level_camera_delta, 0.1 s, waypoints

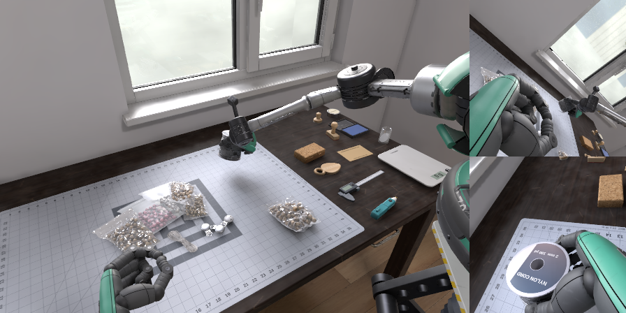R -14 559 909, -55 66 51, 80 25 54, 71, tips 18 5 125, 21 90 125, 4 91 125, -13 86 122, -28 86 109. L -115 397 312, 63 9 77, 78 -1 -63, 0, tips 17 -40 105, 20 -51 107, 7 -44 68, -10 -41 60, -22 -40 55. Camera 679, -1 56 83, 100 1 0

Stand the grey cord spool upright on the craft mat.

R507505515507492495486t501545490i499475498m500486498r500495500l500501500 L501499500500500500501t501499499i500503499m500500499r500500499l500500500
